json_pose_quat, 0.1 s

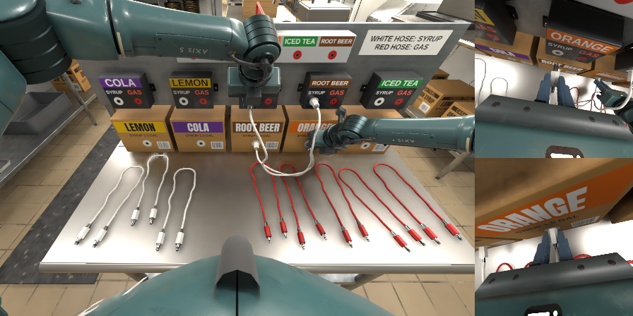R 625 -267 53, 58 14 -80, 0 -98 -18, 16. L 577 -36 252, 55 0 -83, 0 -100 0, 14. Base. Head 0 46. Camera 107 0 521, 70 0 -71, 0 -100 0
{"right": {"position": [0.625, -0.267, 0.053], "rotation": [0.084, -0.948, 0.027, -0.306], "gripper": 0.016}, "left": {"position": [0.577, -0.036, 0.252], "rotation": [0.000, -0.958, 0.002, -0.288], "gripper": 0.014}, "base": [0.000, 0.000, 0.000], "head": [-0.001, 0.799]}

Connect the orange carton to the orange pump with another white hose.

{"right": {"position": [0.638, -0.267, 0.053], "rotation": [0.100, -0.942, 0.035, -0.318], "gripper": 0.000}, "left": {"position": [0.579, -0.036, 0.250], "rotation": [0.000, -0.958, 0.002, -0.286], "gripper": 0.000}, "base": [0.000, 0.000, 0.001], "head": [-0.003, 0.798]}
